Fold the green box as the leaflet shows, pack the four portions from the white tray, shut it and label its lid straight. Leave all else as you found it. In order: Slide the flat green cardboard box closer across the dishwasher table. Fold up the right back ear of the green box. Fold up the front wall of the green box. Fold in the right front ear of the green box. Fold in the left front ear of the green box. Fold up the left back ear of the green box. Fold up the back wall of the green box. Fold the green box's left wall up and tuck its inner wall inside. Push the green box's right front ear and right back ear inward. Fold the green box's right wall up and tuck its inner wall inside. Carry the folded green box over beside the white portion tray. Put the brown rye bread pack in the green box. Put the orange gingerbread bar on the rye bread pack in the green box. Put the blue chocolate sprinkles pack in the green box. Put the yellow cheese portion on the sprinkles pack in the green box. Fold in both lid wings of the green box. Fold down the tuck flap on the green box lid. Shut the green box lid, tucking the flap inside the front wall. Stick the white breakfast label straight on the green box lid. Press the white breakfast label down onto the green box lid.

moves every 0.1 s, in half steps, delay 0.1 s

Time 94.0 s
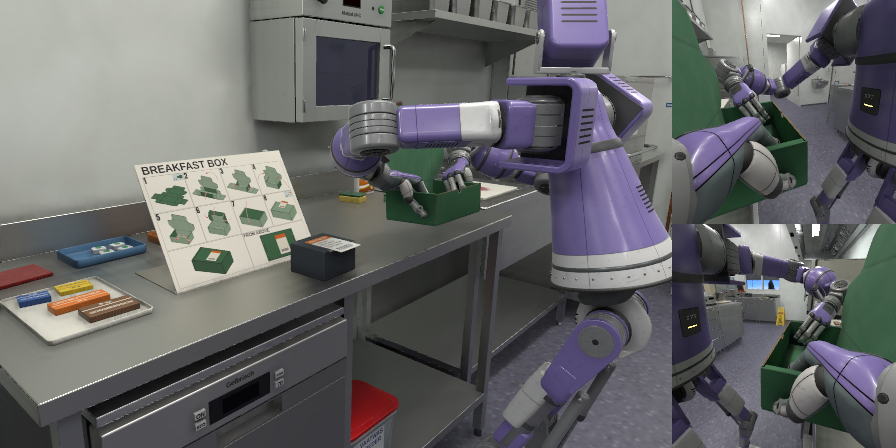C515 R592576612530582452429486431005t514533625i520552625m504552625r488552622e663563642 L555575571552581472433518428004t516466624i521446625m504448625r487450622e517518501

B506538500
B507540499
B507540500
B507541500
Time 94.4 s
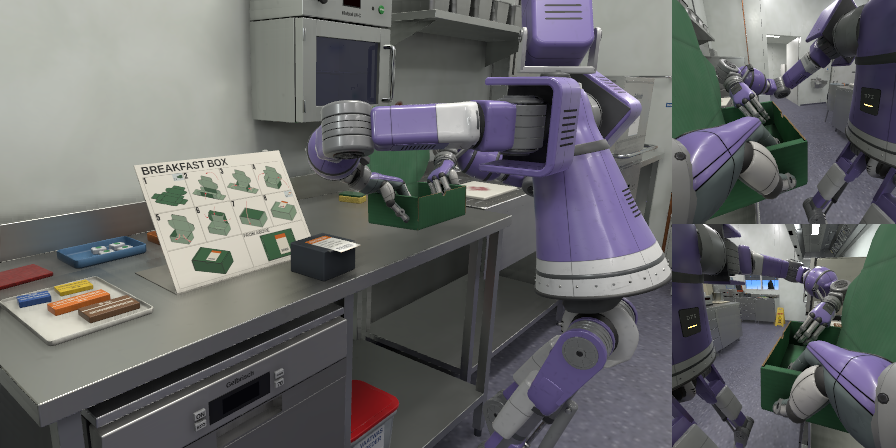C515 R580575601530582452429486431005t514533625i520552625m504552625r488552622e650563632 L543575561552581472433518428004t516466624i521446625m504448625r487450622e505518491

B507542500
B507543499
B507543499
B508543500
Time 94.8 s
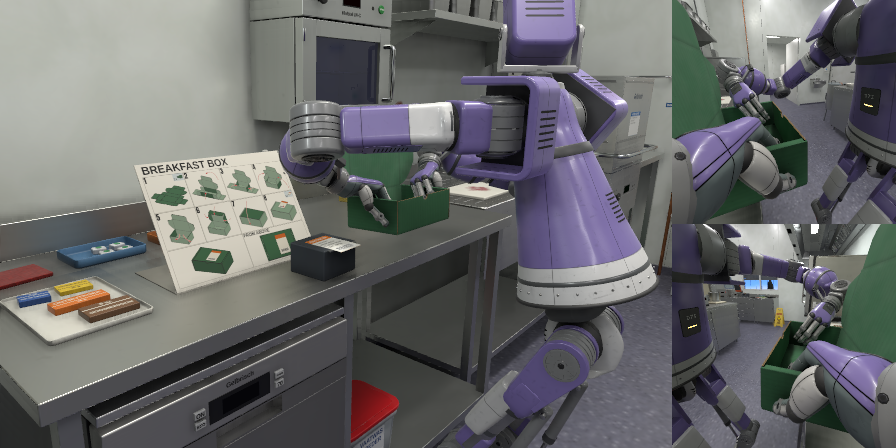C515 R566576591530582452429486431005t514533625i520552625m504552625r488552622e637563621 L529575550552581472433518428004t516466624i521446625m504448625r487450622e491518481

B508542500
B508543500
B507543499
B507543499
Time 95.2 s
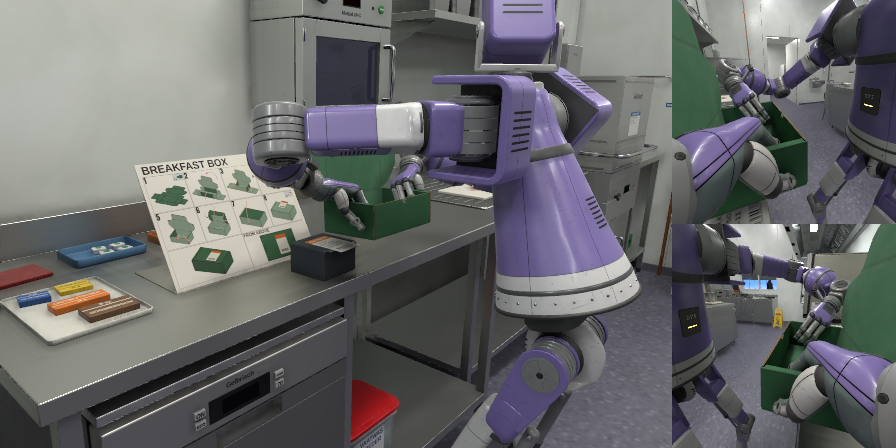C515 R550576578530582452429486431005t514533625i520552625m504552625r488552622e619563607 L513575538552581472433518428004t516466624i521446625m504448625r487450622e473518467

B507543500
Rt502525490i500491496 L502500501 B507543500
B507542500
B508543499
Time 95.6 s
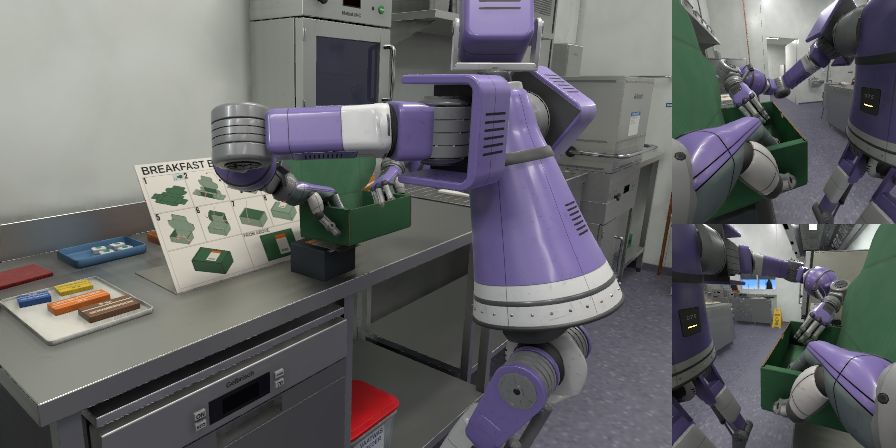C515 R538576568530582452429486431005t514533625i521552625m504552625r488552622e609563599 L501575528552581472433518428004t516466624i521446625m504448625r487450622e463518459

B507541500
Lt502476491i499510496 B507541500
B507539500
B507538499
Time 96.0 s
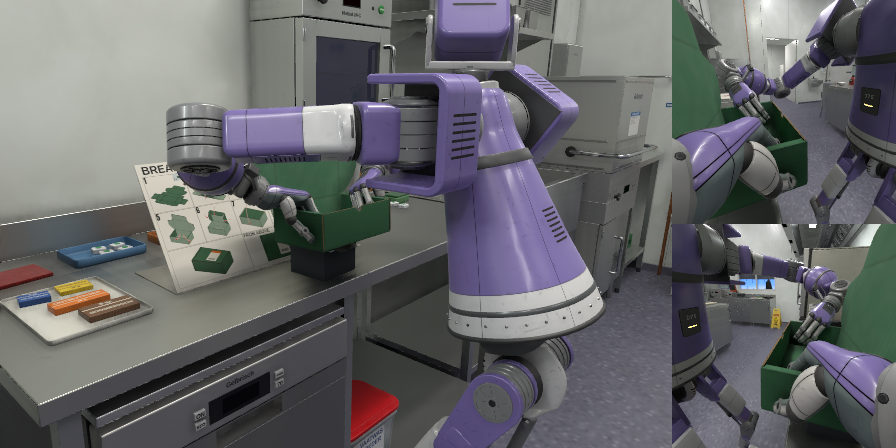C515 R524576558530582452429486431005t514533624i521552625m504552625r488552622e595563588 L487575517552581472433519428004t516466624i521446625m504448625r487450622e449518448

B506538499
B506537500
B506537500
B506535500
